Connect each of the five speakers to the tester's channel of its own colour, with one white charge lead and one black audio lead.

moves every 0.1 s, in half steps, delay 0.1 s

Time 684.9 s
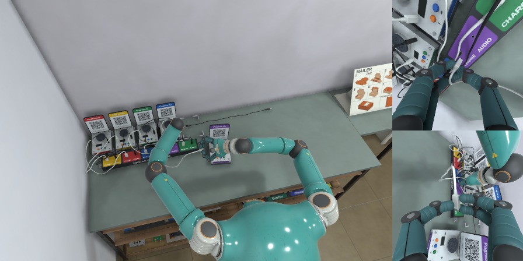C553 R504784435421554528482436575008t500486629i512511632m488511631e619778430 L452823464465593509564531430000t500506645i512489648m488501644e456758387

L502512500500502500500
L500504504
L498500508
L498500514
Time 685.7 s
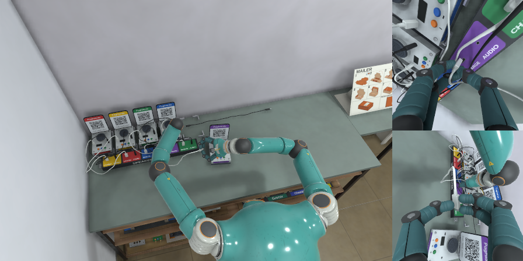C553 R504784435421554528482436575007t500486630i512510631m488510631e619778430 L451826467465593510564531430000t500506645i512489648m488501644e459760389

L502496488
L502496490
hold
L500500500
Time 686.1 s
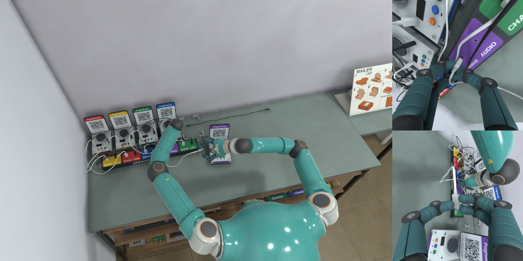C553 R504784435421554528482436575007t500486630i512510631m488510631e619778430 L452826465465593510564531430000t500506645i512489648m488501644e458760388

hold
hold
L498506498
L496512498502498500500
L494512498
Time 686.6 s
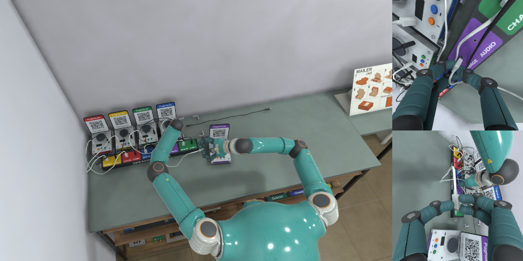C553 R504784435421554528482436575007t500486630i512510631m488510631e619778430 L452827465465593510564532430000t500506645i512489648m488501644e458760388

L496508500500500500500
L498510500t500486493i500517493m500506497
L500514500t500483490i500519491m500508495
Lt500480488i500522490m500511494
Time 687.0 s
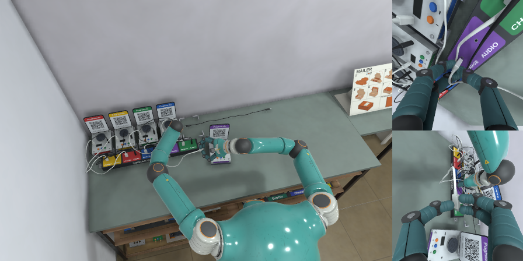C553 R504784435421554528482436575007t500486630i512510631m488510631e619778430 L451828465465593510564532430000t500505645i512489648m488501644e457761388

Lt500478486i500524488m500513493
Lt500476485i500526487m500514492
Lt500473482i500528485m500516490
hold
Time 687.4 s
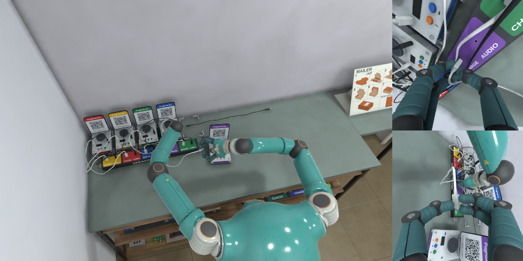C553 R504784435421554528482436575007t500486630i512510631m488510631e619778430 L451828465465593510564532430000t500504644i512489648m488502643e457761388

L498510498
L498512498t500474483m500515491
L498516498
L500518496
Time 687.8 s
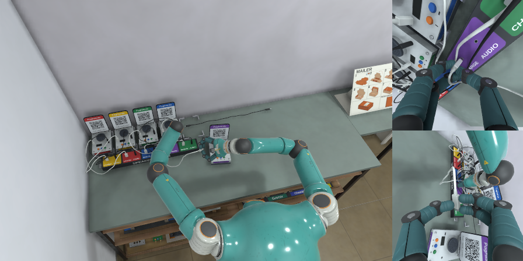C553 R504784434421554528482436575007t500486630i512510631m488510631e619778430 L451829465465593511564532430000t500503644i512488648m488503643e457761388

L500520496
L498522496
L498524496
hold
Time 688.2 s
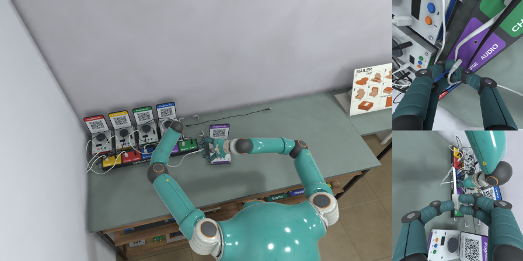C553 R504784434421554528482436575007t500486630i512510631m488510631e619778430 L451829465465593511564533431000t500503643i512488648m488502643e457761387

hold
hold
L498524494
L500522494
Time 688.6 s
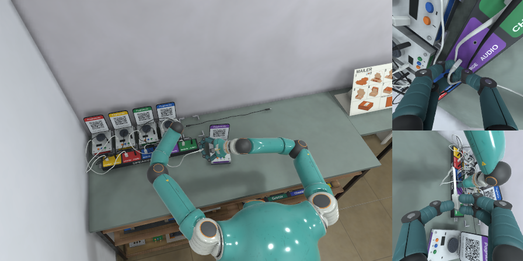C553 R504784434421554528482436575007t500486630i512510631m488510631e619779430 L451830465465593511564533431000t500502643i512487648m488502643e457762387

L500524494
L500526494
Ri500497499 L500526494
hold
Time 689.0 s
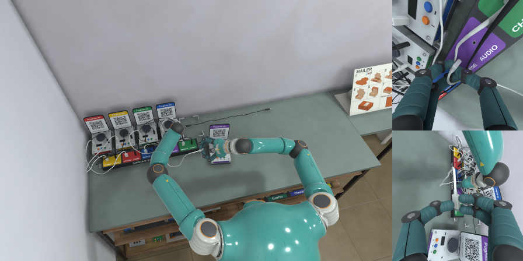C553 R504784434421554528482436575007t500486630i512510631m488510631e619778430 L452831465464593512564533431000t500502643i512487648m488502643e457762387

hold
L498516496
L500508498
L500500500
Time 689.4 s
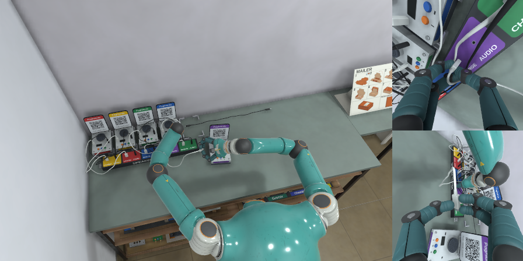C553 R504784434421554528482436575007t500486630i512510631m488510631e619779430 L452831465464593511564533431000t500501643i512486648m488502643e457762387

L500494500
L500494500
Lt500479486i500528487m500513493
Lt500476483i500530485m500515491
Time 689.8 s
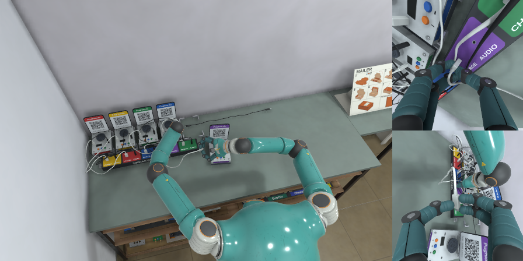C553 R504784435421554528482436575007t500486630i512510631m488510631e619778430 L452830465465593510564532430000t500502643i512487648m488503643e457762388

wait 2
L500502498
L500506498t500476484
Lt500485490i500522490m500506496
L500506498t500504498i500506495m500490501
Lt500517502i500494498m500479503
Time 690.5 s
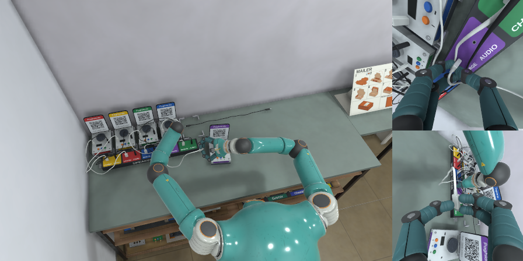C553 R504784435421554528482436575007t500486630i512510631m488510631e619778430 L452830465465593510564532430000t500502643i512487648m488503643e457762387

Lt500519502i500492498m500477503
Lt500516503i500491500m500482504
Lt500507501i500494500
Lt500503501i500498501
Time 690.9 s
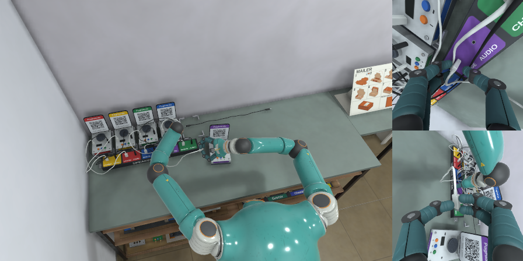C553 R504784435421554528482436575007t500486630i512510631m488510631e619778430 L451831465465593510564532430020t500519645i512481646m488482646e457762387

Li500501500
hold
Lt500502501
hold
hold
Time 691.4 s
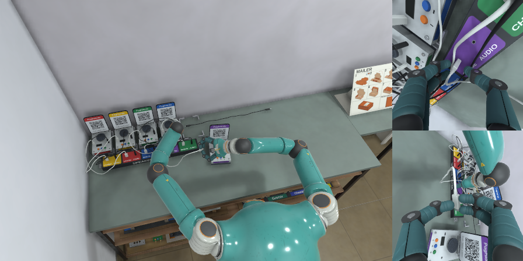C553 R504784435421554528482436575007t500486630i512510631m488510631e619778430 L451831465465593510564532430023t500520645i512480646m488480647e457762388

R500500504 L502486502t500503501
R498500508 L504468504
R498500510 L508454508t500501500
R498500512 L512450512t500499500
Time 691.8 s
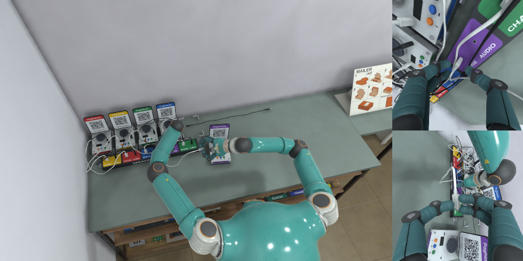C553 R503784436421554528482436575007t500486630i512510631m488510631e619778430 L452826465465593510564532430025t500523646i512480646m488480647e458760388

R498500514 L519452521
R498500514 L525456527t500496500i500503500m500503500
R496502514 L525448525t500492498i500505499m500506499
R496502514 L520440517502498498500t500497500i500503501m500503500
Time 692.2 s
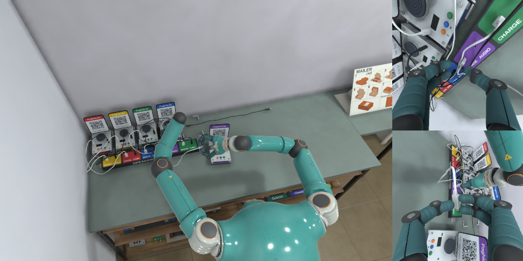C553 R503784439421554528482436575007t500486630i512510631m488510631e619778430 L457816470465593510564532430022t500520646i512481646m488481647e462756391

R496500512 L512446506506490490500t500492497i500505498m500506498
R498500512 L506456496511482480500t500502500i500500501m500499500
R498500514 L504462492515478474500m500499500
R496500514 L504464492513476474500i500498501
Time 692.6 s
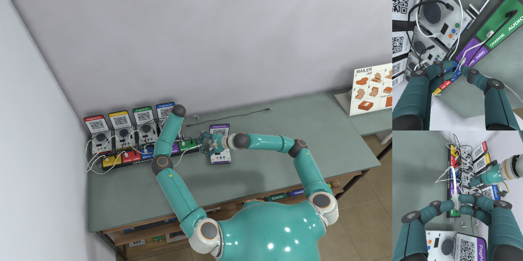C553 R502784442421554528482436575007t500486630i512510631m488510631e618777430 L460803471476596514575528441015t500516645i512484647m488484646e461750390

R496500514 L506466490511476474500t500502501
R498502514 L510466490511476474500
R498500514 L510466488511478474500
R496500514 L510466488509478474500
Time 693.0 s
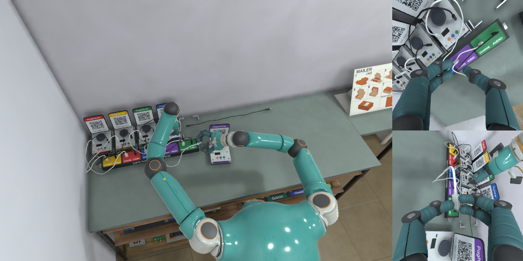C553 R501784445421554528482436575007t500486630i512510631m488510631e618777430 L462796469490598518588518455018t500518645i512483647m488483646e457748386

R496500514 L510468488507476472500
R498500512 L512470488505476472500
R498500514 L514470486505478472500
R496500514 L516470484505478472500e477490473
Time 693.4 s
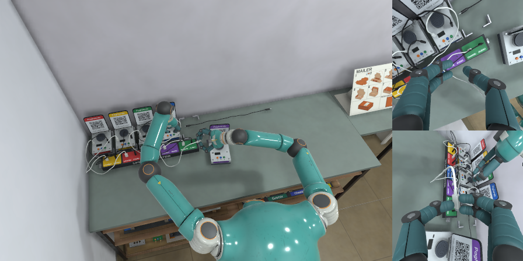C553 R501784448421554528482436575007t500486630i512510631m488510631e617777430 L465789466506597523596500472018t500518646i512483647m488483646e452747381

R496500512 L516472484503476472500
R496500512 L516472484501478472500
R498502514 L516474484499478470500
R498500514 L518474484499478470500
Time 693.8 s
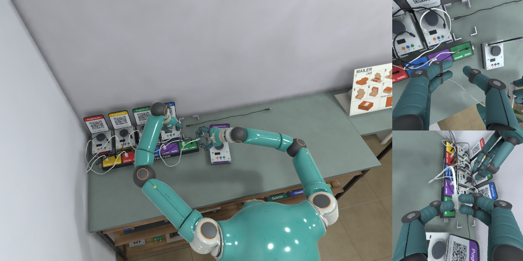C553 R500784451421554528482436575007t500486630i512510631m488510631e617776430 L469782463523594527597480489018t500518646i512483647m488483646e447746376

R496500514 L520474483499478470500
R496500512 L521476481497480470500
R498500512 L520480483495480470500
R498500514502500500500 L522480483495480470500
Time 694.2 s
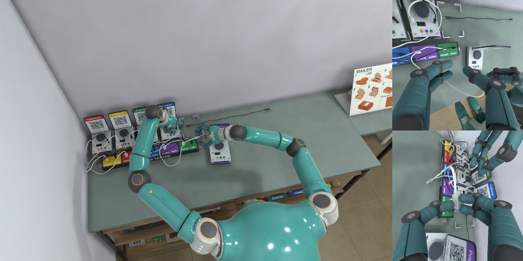C553 R499784454421554528482436575007t500486630i512510631m488510631e616776430 L474777459539587530591458505018t500518646i512483647m488483646e443746371

R496500514 L525482481493482470500
R496500514t500506495 L525482479493482470500
R496500514 L525488481491482470500
R498500514 L527492479491484472500
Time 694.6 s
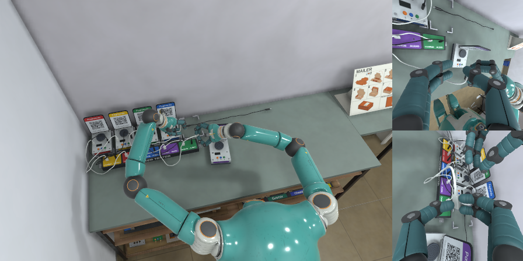C553 R498784457421554528482435574007t500486630i512510631m488510631e615775430 L479772455553578532577439520018t500518646i512483647m488483646e439748366

R498500510 L529500481493488478500
R498500508 L528504483496494488500
L518504488
hold
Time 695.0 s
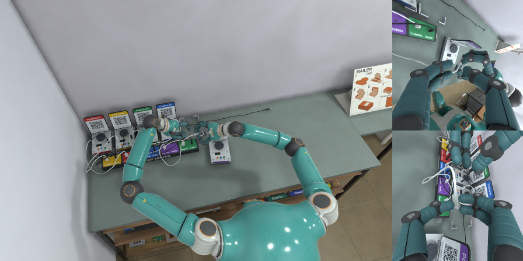C553 R498784459421554528483435574007t500486629i512510631m488510631e614775430 L486772451561572533566431529018t500518646i512483647m488483646e436750361

hold
hold
L516506514510506510500
L529510525519512523500
L529512521521516527500
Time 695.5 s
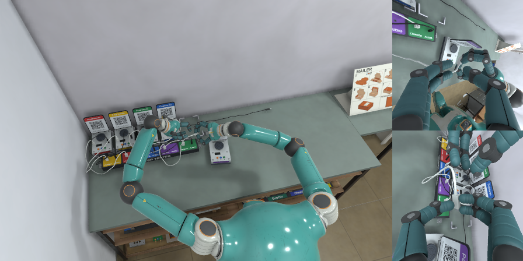C553 R498784459421554528483435574007t500486629i512510631m488510631e614775430 L487773452559573534569432526018t500518646i512483647m488483646e437750362

L522512511523516527500
L516516494523514527500m500503500
L514516482523514525500
L514516482523514525500m500504500
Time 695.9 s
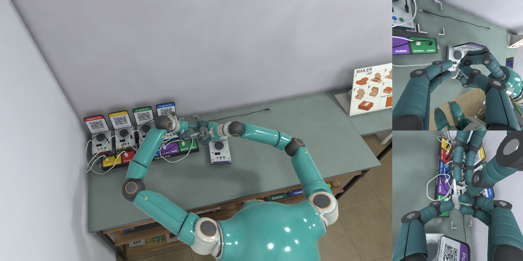C553 R498784459421554528483435574007t500486629i512510631m488510631e614775430 L492776454548578541584445506019t500518646i512483647m488481647e437749363

L514516486519514525500
L516516496512508514500
L514516506
L510512508500500500500e506498510
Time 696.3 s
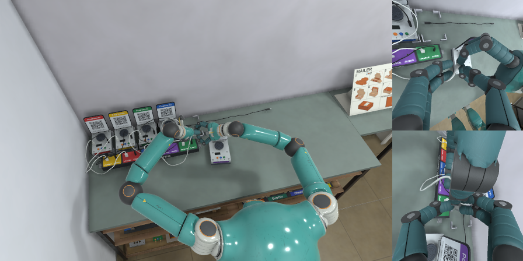C553 R498784459421554528483435574007t500486629i512510631m488510631e614775430 L495779452539578548591460492018t500518646i512483647m488484647e436749360

L506506508m500499500
L504502504
hold
hold
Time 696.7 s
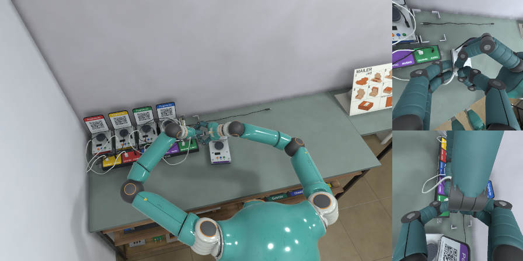C553 R498784459421554528483435574007t500486629i512510631m488510631e614775430 L496781453539578548591460492018t500518646i512483647m488484647e437749362

Lt500495500i500505500m500506500
hold
Lt500495500i500505500
Li500505500m500506500
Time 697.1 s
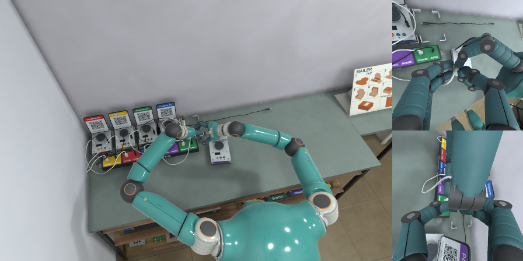C553 R498784459421554528483435574007t500486629i512510631m488510631e614775430 L496781453539578548591460492012t500516646i512486647m488486647e437749362

Lt500500499i500505500m500506500
Lt500501500i500501500m500506500
Lm500507499
Lm500507499
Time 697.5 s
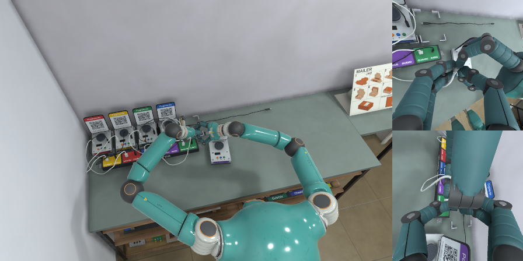C553 R498784459421554528483435574007t500486629i512510631m488510631e614775430 L496781453539578548591460492007t500515646i512489647m488493647e437749362

Lt500499499i500502499m500502499
Lt500493498i500506498m500504498
Lm500504498
R500500500 Lt500493498i500506498
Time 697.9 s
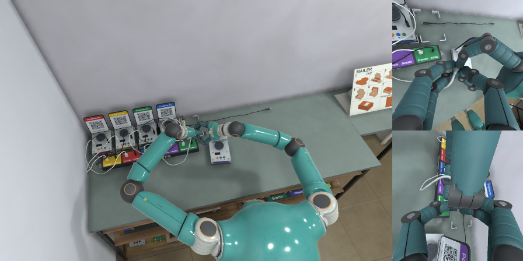C553 R498784459421554528483435574007t500486629i512510631m488510631e614775430 L496781453539578548591460492005t500515645i512489647m488496647e437749362

Lt500494498i500506498m500505498
Lt500493497i500507497m500506497
Lt500492497i500508497m500507497
Li500508497
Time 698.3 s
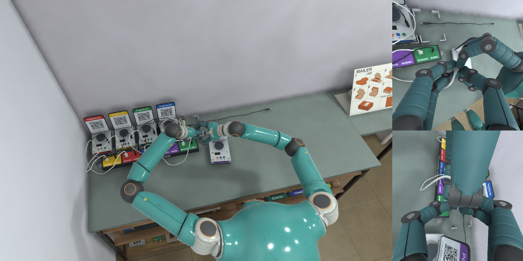C553 R498784459421554528483435574007t500486629i512510630m488510631e614775430 L496781453539578548591459492001t500512645i512491646m488496647e437749362

Lt500498499i500502499m500503499
Lt500486493i500511495m500512494
Lt500476486i500520490m500520489
Rt500503498i500499500m500498499 Lt500471483i500524488m500524486
Rt500500499i500500501m500499500 Lt500473484i500523488
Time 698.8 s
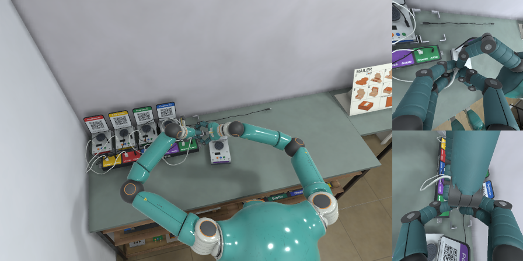C553 R498784459421554528483435574007t500486629i512509630m488510631e614775430 L496781453539578548591459492000t500511644i512492646m488496647e437749362

Rt500499499i500502500m500502500
Rt500497500i500502500m500504501 Lm500518489
Rt500496500i500504500m500506501 Li500524487
Rt500492501i500510500m500510500
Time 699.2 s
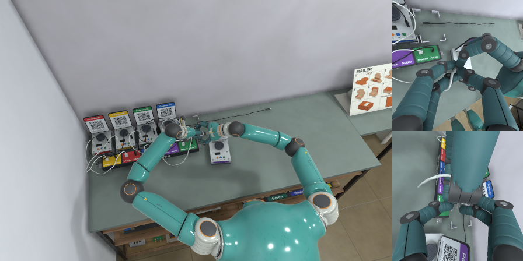C553 R498784459421554528483435574010t500484629i512511630m488511631e614775430 L496781453539578548591459492000t500506642i512491647m488503644e437749362

Rt500492501i500511501
Rt500493501i500511501
Ri500505501
Rt500498499i500501500
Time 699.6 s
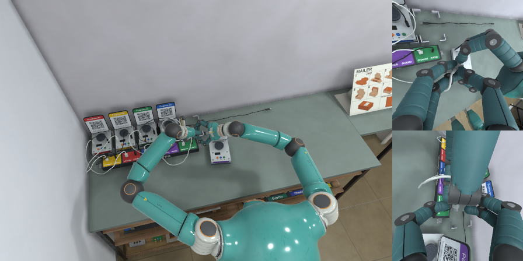C553 R498784459421554528483435574027t500476630i512521630m488520631e614775430 L496781453539578548591460492000t500506642i512491647m488503644e437749362

Ri500498500
Rt500500499
Rt500501499
Rt500502500
hold
Rt500502500 B497498500
Rt500502500 B490492500
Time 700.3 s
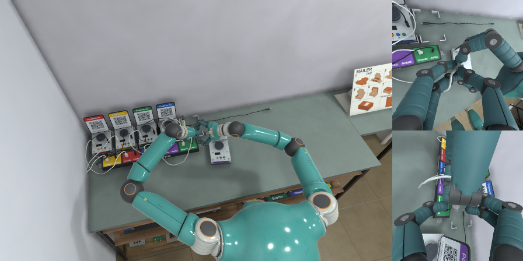C553 R498784459421554528483435574028t500475629i512521630m488520631e614775430 L496781453539578548591460492000t500506642i512491647m488503644e437749362

Rt500502500 B479483500
Rt500502500 B470476500
B465472500
Rt500502500 B465472500
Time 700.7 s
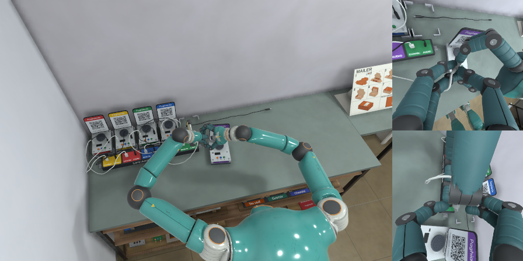C553 R508784451421554528483435574027t500477630i512521630m488520631e622775424 L506781445539578548591459492000t500506642i512491647m488503644e445749356

B469476500
B478482500
B488490500
hold
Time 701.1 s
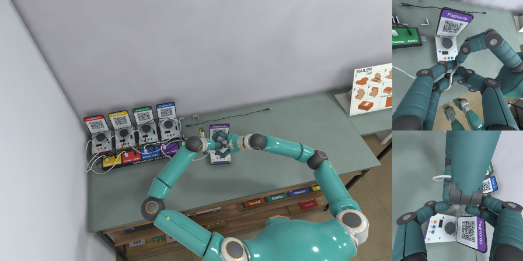C553 R521783441420554529483435574025t500478630i512521630m488520631e636775413 L519781435539578548591460492000t500506642i512491647m488503644e458749345

Rt500500499
hold
hold
hold
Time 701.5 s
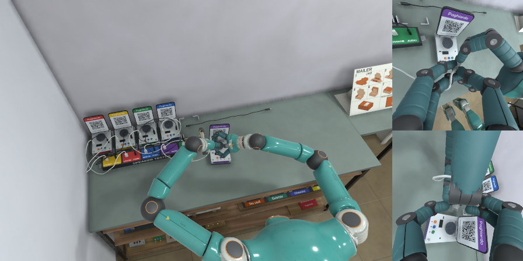C553 R520784442421554528483435574026t500478629i512521630m488520631e637775413 L518782436539578548591459492000t500506642i512491647m488503644e459749344

hold
hold
R522506509 L502516512500502504500
R548512515t500499500 L503530522500506510500
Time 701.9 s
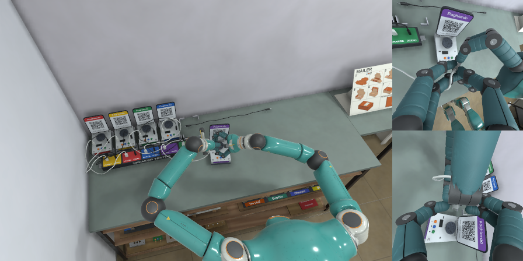C553 R522784442421554529483435574026t500478629i512521630m488520631e639775413 L519783436539579548591461491000t500506642i512491647m488503644e460749345

R572516514t500500501 L505534526499512520500
R586514506t500501501 L505532524501516530500
R592508492 L503530524501518534500
R591502478t500501500 L503530522499520534500
